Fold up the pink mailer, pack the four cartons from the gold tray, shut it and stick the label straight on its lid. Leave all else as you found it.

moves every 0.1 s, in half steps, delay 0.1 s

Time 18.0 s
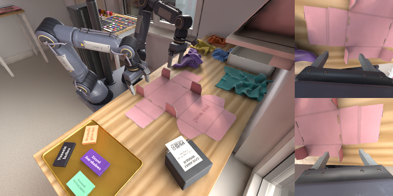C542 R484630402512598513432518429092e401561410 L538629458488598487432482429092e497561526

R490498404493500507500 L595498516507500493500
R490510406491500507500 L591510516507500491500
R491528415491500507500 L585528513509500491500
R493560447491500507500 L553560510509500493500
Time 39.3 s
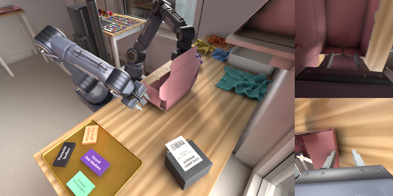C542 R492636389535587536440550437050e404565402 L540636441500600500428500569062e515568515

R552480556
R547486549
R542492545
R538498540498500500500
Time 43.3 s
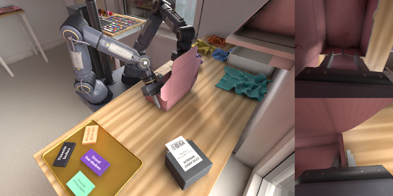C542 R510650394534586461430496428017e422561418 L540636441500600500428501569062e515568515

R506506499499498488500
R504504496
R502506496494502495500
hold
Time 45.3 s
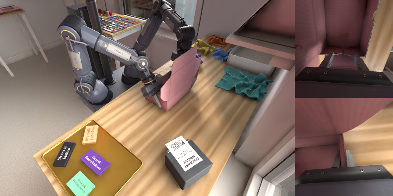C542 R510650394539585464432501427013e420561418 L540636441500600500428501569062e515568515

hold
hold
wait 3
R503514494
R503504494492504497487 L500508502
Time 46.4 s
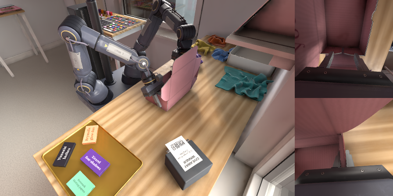C542 R511649394539585464432500427010e420561418 L540631441500600500428500569062e514567515

L516436524
L531448529502496502500
L550468539501472510500
L563484549500446520500
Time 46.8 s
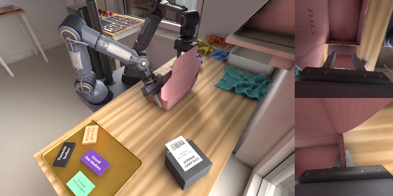C542 R511649394539585464432500427009e420561418 L545619446499600500426499567050e513567517

L569494553499432526500
L565498551499430526500
L563502553499432526500
L561508553499432526500
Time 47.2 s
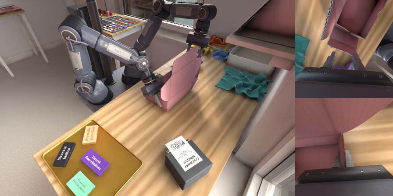C542 R511649394539585464432500427009e420561418 L558617456483599496406485530050e517569517

L553526550499430526500
L540544542499430526500
L523562535499430526500
L509572525501432524500e505508531
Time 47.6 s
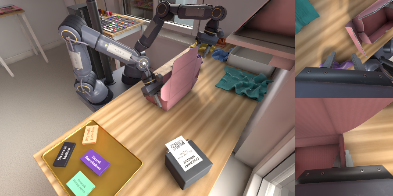C542 R511649394539585464431500427009e420561418 L570624467469593481410465476050e522573521

L498578520501430526500e497504532
L495570514499436524500
L495544510499458514500
hold
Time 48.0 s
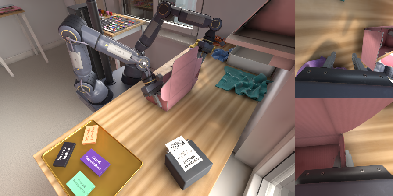C542 R511650394539585464431500427009e420561418 L570639471465587465438451439050e521574526

L498500500500498500500
hold
hold
hold
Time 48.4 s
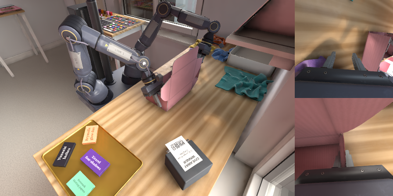C542 R511650394539585464431500427009e420561418 L570640471466587464441450437050e521574526

hold
L496498500
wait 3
L474506475
L453514451
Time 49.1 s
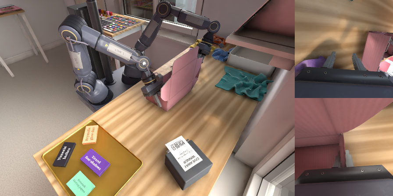C542 R511650394539585464431500427009e420561418 L570640471466587464440450437050e521573526

L440510439
L444498444
L446478444
L448464444
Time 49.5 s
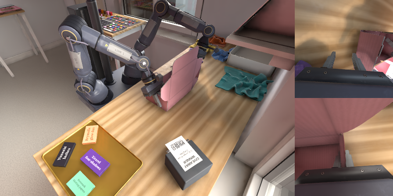C542 R511650394539585464431500427009e420561418 L559642460466587464440450437050e517571525

L444464442
L444474444
L447480446
L451484451
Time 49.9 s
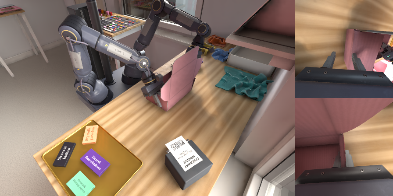C542 R511650394539585464431500427009e420561418 L547635447466587464441450437050e513568522

L456492457
L460498462500502496500
L475510471502500480500
L493524485506498462497
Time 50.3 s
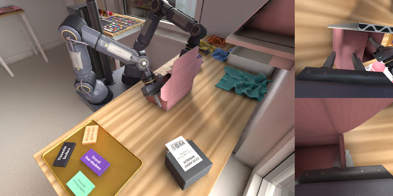C542 R511650394538585464431500427009e420561418 L538634438468588464439452437050e511566521

L507534491507496450500
L515540488508492443493
L524538486502488440500
L528536483496488441492
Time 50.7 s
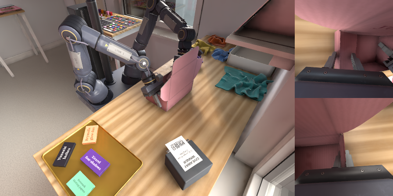C542 R511650394538585463431500428009e420561418 L540640436498595468430476433044e506564522

L534530483489490447500
L530520483484492456490
L525516495489494473500
L518520504495498489497
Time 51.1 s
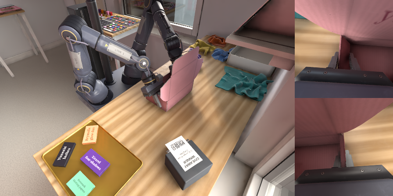C542 R510650394538585463430500429009e421561418 L546646432538585463431500428028e503563521

L513526509
L507524509500498500474
L505520509
hold
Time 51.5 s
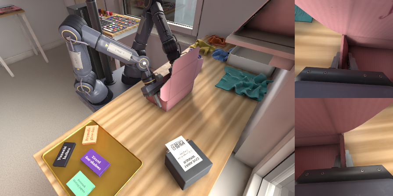C542 R510650394538585463430500428009e421561418 L548648433540584462431500427015e503563521

hold
hold
hold
hold
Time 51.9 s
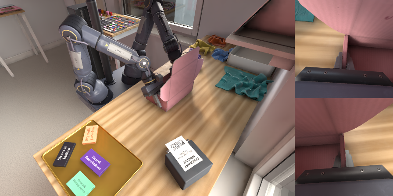C542 R510650394538585463430500428009e421561418 L548648434539584462430500428009e503563521

hold
hold
hold
hold
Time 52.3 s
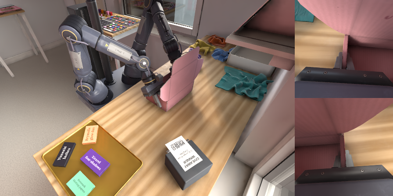C542 R510650394538585463430500428009e420561418 L548648434539584462430500428008e503563521

hold
L496524500502498500508
L498530500
L498534500
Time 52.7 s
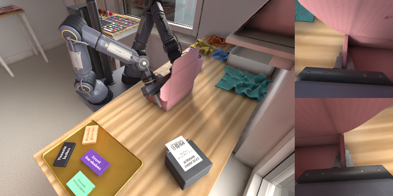C542 R510650394538585463430500428009e421561418 L548648434539584462430500428008e503563521

L498538500
hold
L500528498498498498508
hold
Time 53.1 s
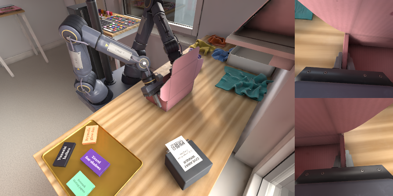C542 R510650394538585463430500428009e421561418 L548650434538585464430500428010e504563520

L500526498496498496510
L500526498496498496503
L502528498
hold
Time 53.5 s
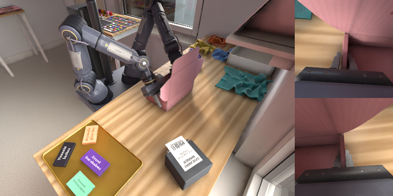C542 R510650394538585463430500428009e421561418 L548650434536586463430499429020e504563520

hold
hold
hold
hold
R502502500496498496513 L504510498499496492509
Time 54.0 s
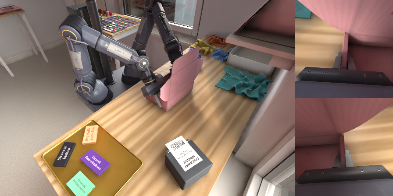C542 R510650394538585463430500428009e421561418 L548650434536586463430498429013e504563520

R502496500 L502494498
L504492498
R502490500498498498500 L504488498497496494500
R496466502505498507500 L502466504506498503500
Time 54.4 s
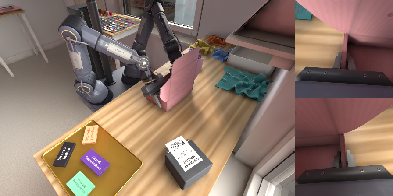C542 R511649394538585463431500428022e420561418 L548649433538585463430500428013e503563521

R491438505515500514500 L495436510513498511500
R482426516520500518500 L482424516518498518500
R475428524520500520500 L473428523520500520500
R471428527520500520500 L471430527520500522500
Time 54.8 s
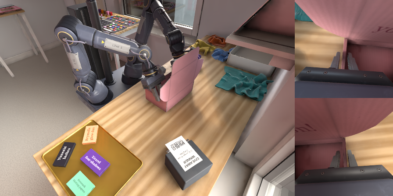C542 R509637396529591472431500428022e417561416 L546637436530591472431500427022e502563522

R465432525520500520500 L471432527518506518528
R446446498514498516500 L485438529514528505500
R423456470509500509500 L499442532509554491500
R409464450505500507500 L505446533506568483500
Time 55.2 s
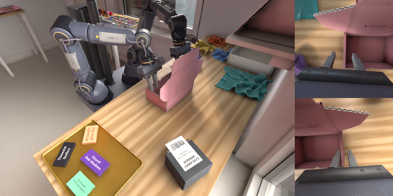C542 R497623396518597484431500427022e409560415 L542622442520596479418504443050e498562526

R409468444505500507540 L505446533506570483500
R413474443505500507540 L511448533506570483500
R414476437505500507540 L513448533506570483500
R414478435505500507540 L515450534506570483500
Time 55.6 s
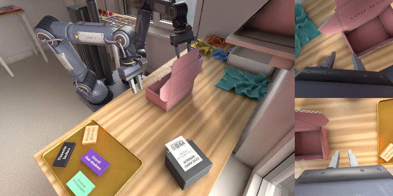C542 R481617386514598487431500427033e398560414 L544612448520594473403516484050e494561531

R417480433505500507540 L517450534504570482500
R417482433503500506540 L518450536504570482500
R417482433503500506540 L520452536506570483500
R417482433505502507531 L523452535506570481500
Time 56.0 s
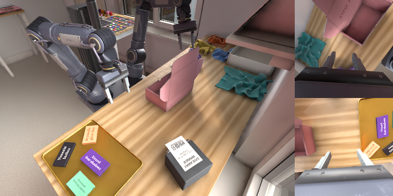C542 R461613370509599492431500427093e389561415 L548600457516593467413529540050e489561534

R418482433505502507500 L521456532504566482500
R418482435505500507500 L512472521503542490500
R415480433503500506500
R415480431503500506500 L498500502500502498500
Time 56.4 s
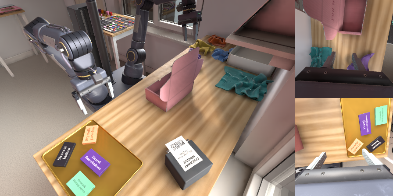C542 R446609357505600496431500427110e388561415 L552594461512593464432534565050e490561534

R418480433505500507500
R418482433505500507500
R424484440504500504500
R450490463502500504500
